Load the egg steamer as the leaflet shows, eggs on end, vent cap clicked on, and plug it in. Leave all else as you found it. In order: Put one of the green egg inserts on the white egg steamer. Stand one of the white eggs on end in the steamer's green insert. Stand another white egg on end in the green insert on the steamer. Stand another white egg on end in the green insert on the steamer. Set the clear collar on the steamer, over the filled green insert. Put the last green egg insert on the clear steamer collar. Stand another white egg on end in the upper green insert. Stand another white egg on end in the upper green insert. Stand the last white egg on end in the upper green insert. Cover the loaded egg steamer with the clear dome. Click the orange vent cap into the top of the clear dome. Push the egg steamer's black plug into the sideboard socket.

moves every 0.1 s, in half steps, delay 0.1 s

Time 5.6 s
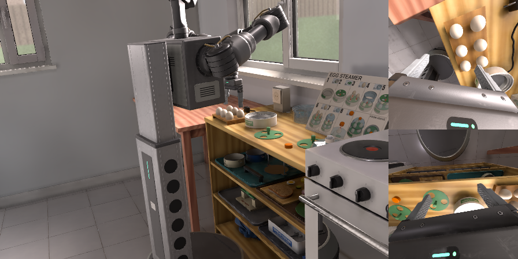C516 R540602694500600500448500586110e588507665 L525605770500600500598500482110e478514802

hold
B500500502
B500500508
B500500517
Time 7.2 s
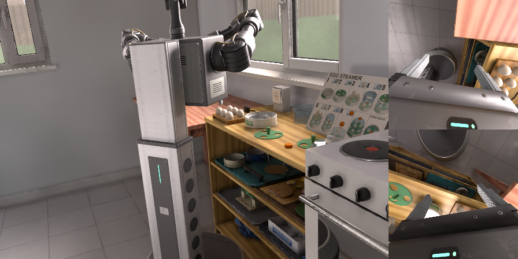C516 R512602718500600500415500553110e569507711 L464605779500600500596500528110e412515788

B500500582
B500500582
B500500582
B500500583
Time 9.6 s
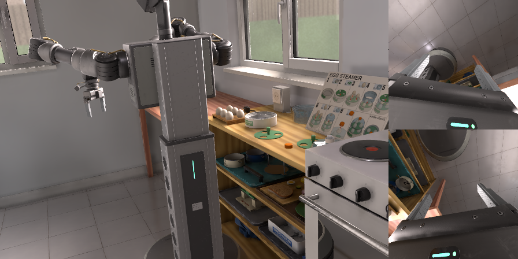C516 R440601730500600500405500467110e479507769 L363604731500600500539500592110e323514690

R499500503 B558500500
B555500500
B547500500
B538500500
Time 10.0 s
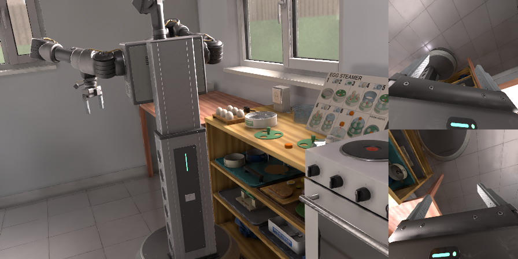C516 R432602754500600500405500467110e471507792 L355605756500600500539500592110e315515714

B526500500
hold
B501500497
B499500491
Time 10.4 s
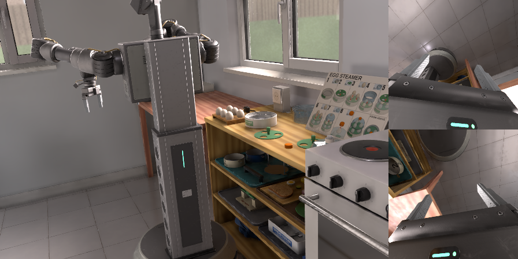C516 R429602763500600499405500467110e467507803 L351605765500600499539500592110e311515725

B499500484
B500500477
L501502506 B500500471
R502500503 B500500464
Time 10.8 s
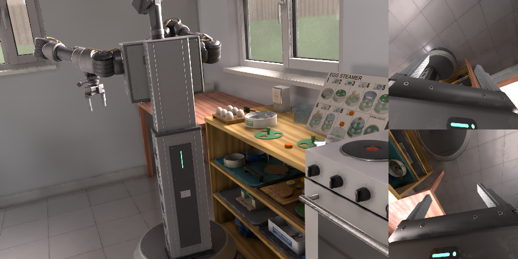C516 R433602764500600500404500473110e472507802 L356605769500600500544500590110e313515731

B500500459
B500500454
L501500502 B500500448
B500500442
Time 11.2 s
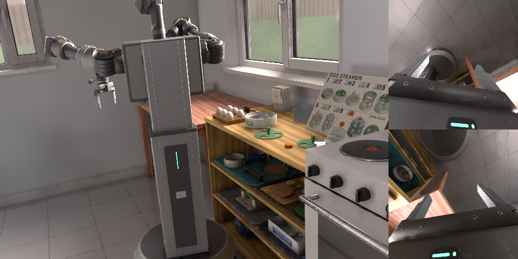C516 R442601767500600500401500483110e486507800 L366605780500600500553500585110e319514749

B500500439
B500500434
L503498498 B500500430
B500500426
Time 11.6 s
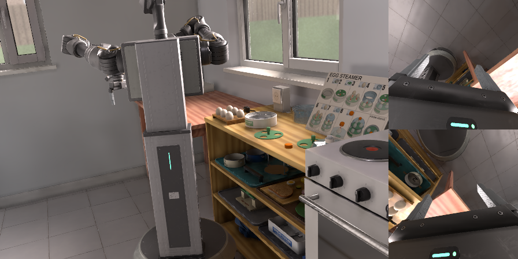C516 R458602769500600500400500505110e506507794 L387605799500600500570500571110e332515775

R502500499 B500500424
B500500421
B500500419
B500500417
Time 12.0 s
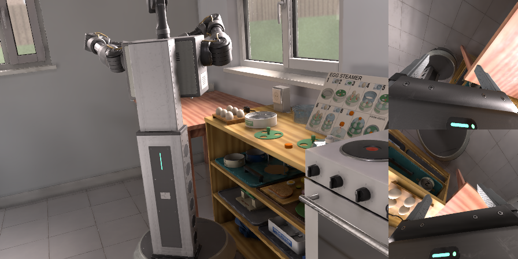C516 R477602768500600500404500528110e529507781 L415605814500600500585500553110e355514802

R502500499 B500500416
B500500416
B500500416
B500500416
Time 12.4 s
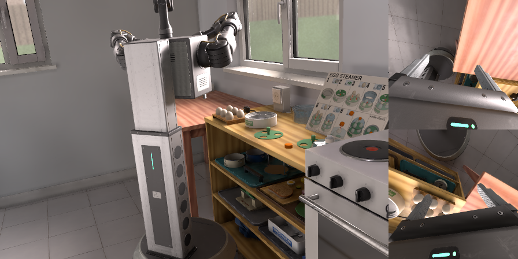C516 R497602761500600500414500552110e550507761 L448605822500600500596500529110e387514826

B500500418
B500500419
B500500422
B500500424
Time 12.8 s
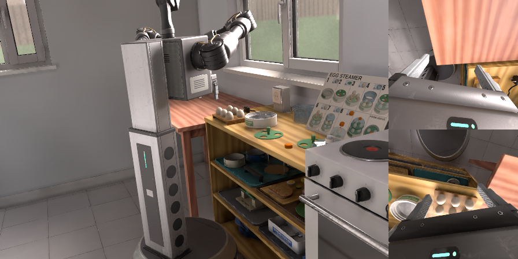C516 R513602750500600500430500571110e565507737 L481605821500600500600500504110e424514840

B500500427
B500500431
B500500433
B500500439
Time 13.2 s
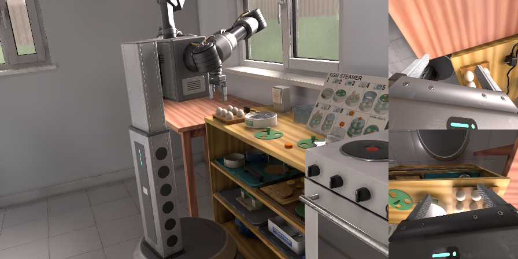C516 R525602738500600500447500585110e573507712 L510605813500600500598500482110e459514845

B500500443
B500500449
R498500501 L498500501 B500500454
B500500460
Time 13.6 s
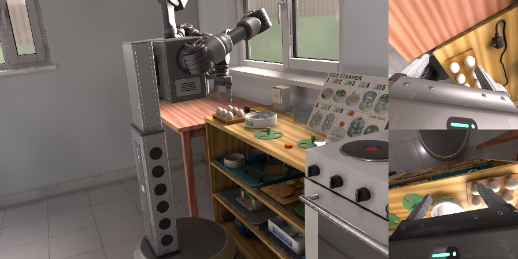C516 R532602726500600500462500593110e575507692 L530605804500600500594500466110e486514843

B500500465
B500500471
L498498501 B500500478
B500500485
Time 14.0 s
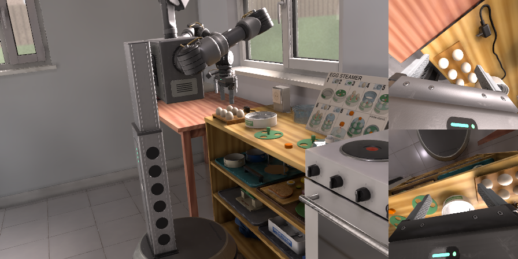C516 R536602719500600500472500596110e574507680 L541605796500600500590500457110e502515839

R498498501 L497500502 B500500491
hold
hold
R513506490500508500500 L501512497
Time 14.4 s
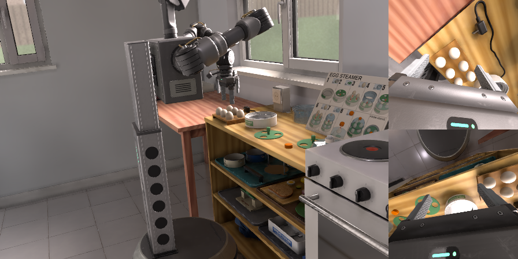C516 R536602718500600500474500597110e574507677 L543605795500600500589500455110e507515838

R528516477500520500460 L500526493500502500460
R544524465500530500460 L502544487500504500460
R554528459500536500460 L504556484500504500460
R559530454500538500460 L503550485
